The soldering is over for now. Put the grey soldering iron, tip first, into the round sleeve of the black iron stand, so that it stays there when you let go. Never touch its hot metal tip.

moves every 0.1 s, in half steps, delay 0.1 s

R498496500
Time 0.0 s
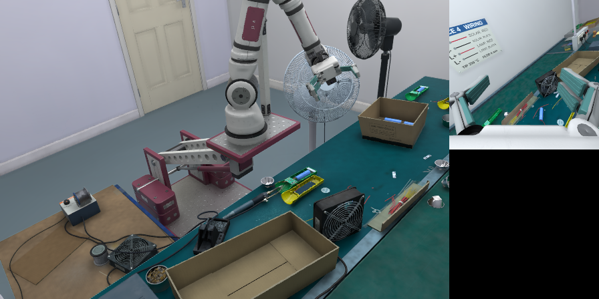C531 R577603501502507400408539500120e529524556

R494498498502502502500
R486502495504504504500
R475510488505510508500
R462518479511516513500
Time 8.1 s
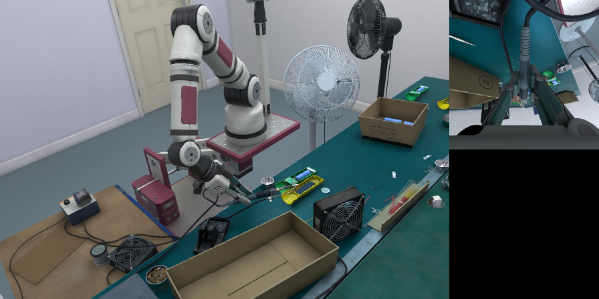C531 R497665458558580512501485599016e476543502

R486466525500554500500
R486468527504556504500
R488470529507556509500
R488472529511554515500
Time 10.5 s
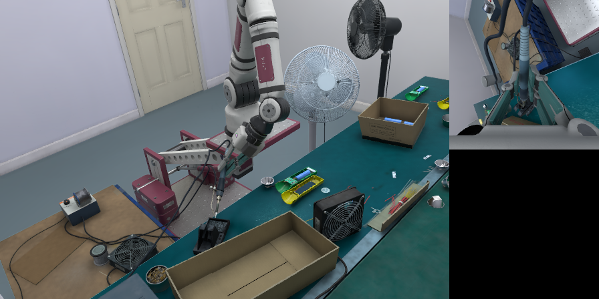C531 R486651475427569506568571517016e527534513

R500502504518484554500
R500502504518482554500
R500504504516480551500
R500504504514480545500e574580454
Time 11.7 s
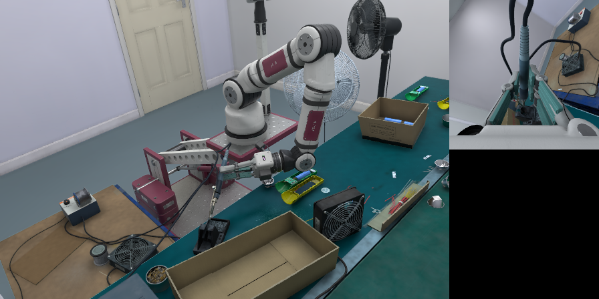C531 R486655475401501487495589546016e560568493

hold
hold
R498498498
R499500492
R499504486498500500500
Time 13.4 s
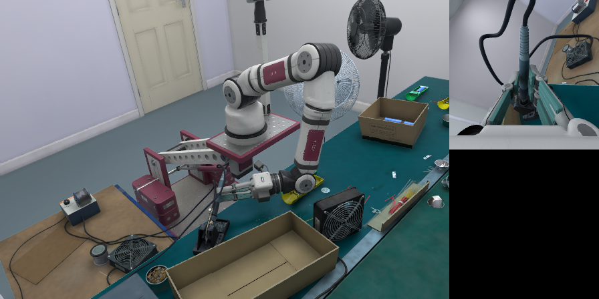C531 R483663459401500487494590544016e558578485

R495504488
R497502492
R498500496
hold
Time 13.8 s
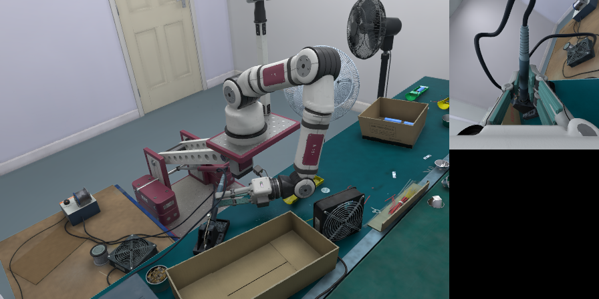C531 R482664455401500487494590544016e557580483

hold
hold
R500498500500500500534
hold
R500496500
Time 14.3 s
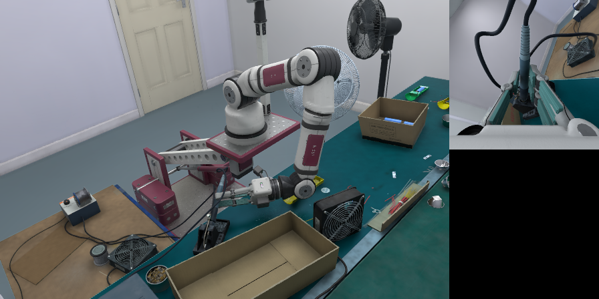C531 R482664455401500487494590544036e557580483

hold
hold
hold
hold
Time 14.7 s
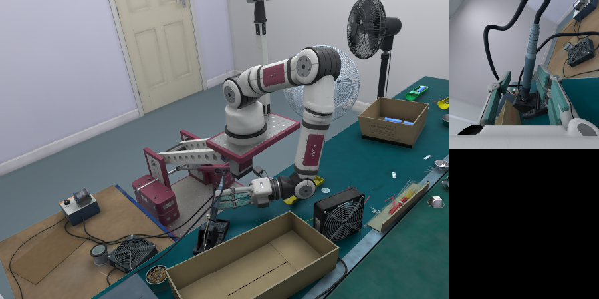C531 R482664455401500487494590544050e557580483

R500498502
R504498502
R508498503
R518496503
R530496504
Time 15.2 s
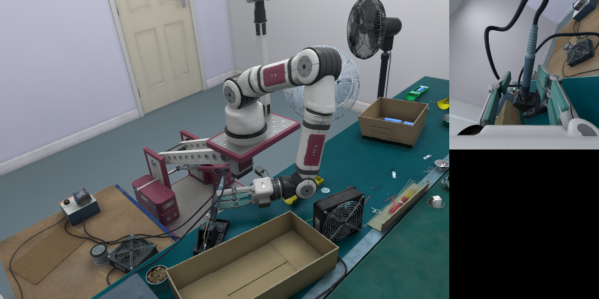C531 R483664455401500487494590544050e558580483

R542494505497502494500
R550488504493506483500e491460517
R548480500492512473500
R541472495491516465500
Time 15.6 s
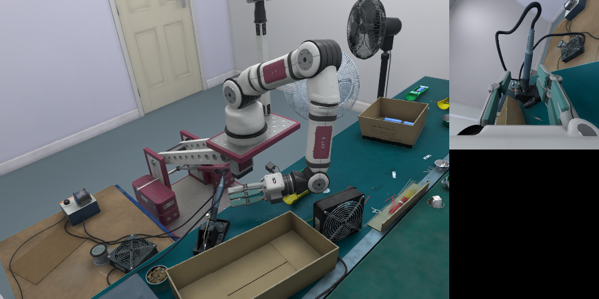C531 R494662456401511491506591541050e557572488

R535466493489518461500
R529462492489518463500
R523464492489516467500
R515468493490514473500
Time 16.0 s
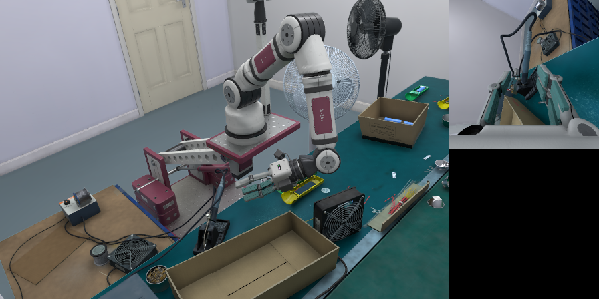C531 R501655454407537502536588531050e546555494

R508474495494510481500
R506482497497506488500
R504490498
hold
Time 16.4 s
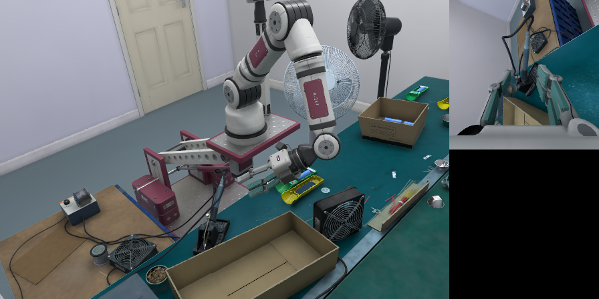C531 R503652453412546505546585527050e542551497

R500496502
hold
R498496502
hold
hold
R498496502
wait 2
R498498500
hold
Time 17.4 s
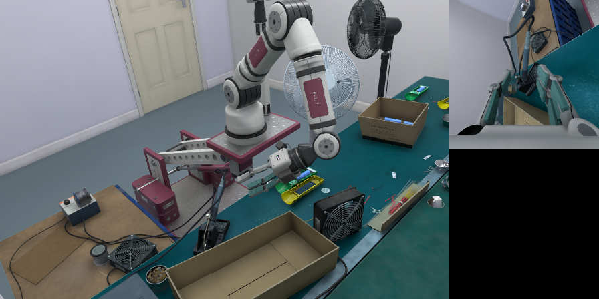C531 R503651453411546505546585527050e541550497

hold
hold
hold
hold
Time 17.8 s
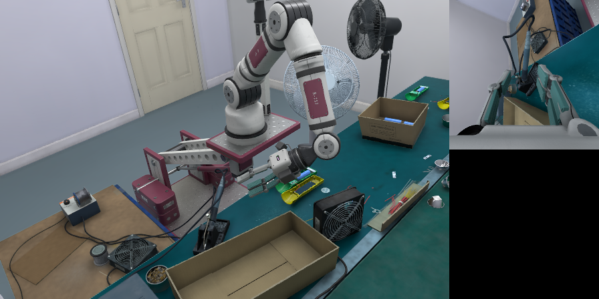C531 R503651453411546505546585527050e541550497

hold
hold
hold
hold
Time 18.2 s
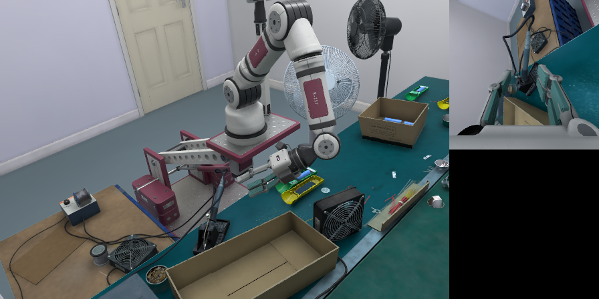C531 R503651453411546505546585527050e541550497

done
